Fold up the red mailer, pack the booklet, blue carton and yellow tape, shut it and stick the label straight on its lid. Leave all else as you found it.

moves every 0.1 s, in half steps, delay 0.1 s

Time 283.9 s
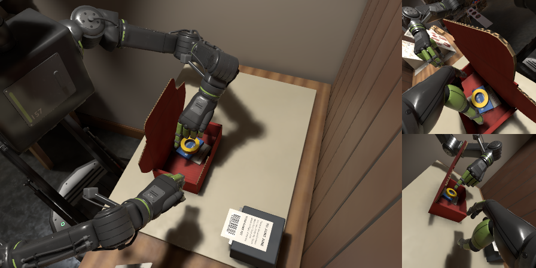C555 R473692337515596522556473579061t515509624i523585626m506584625r490540566l478539559e383671291 L483695390487599509556500583072t515512623i515394624m506456574r490459566l479460559e481681465

Rt500484498i494514497m501474457
Ri496508498
hold
Ri499500500m501500496
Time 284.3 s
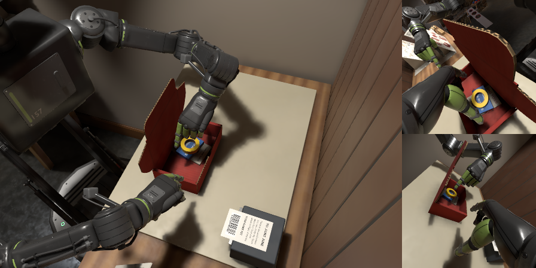C555 R473692337515596522556473579071t515488623i516606624m506544579r490540566l478539559e383671291 L483695390487599509556500583072t515512623i515394624m506456574r490459566l479460559e481681465

hold
R498494501 L498494501
R498482501e503484501 L498482501e502482499
R498464501e501468502 L498464501e501466497
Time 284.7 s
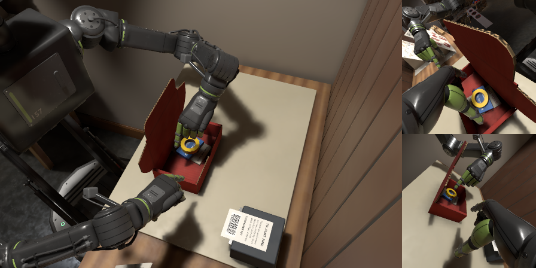C555 R473692338515596522556473579072t515487623i515606624m507544575r490540566l478539559e383671291 L483694390487599509556500583072t515512623i515394624m506456574r490459566l479460559e481681465

R497450499e502456499 L498450501e501454497
R496448499e502454499 L497448499e503454495
R496452499e502456499 L497452499e503456495
R498456501e503460501 L496456501e501458497
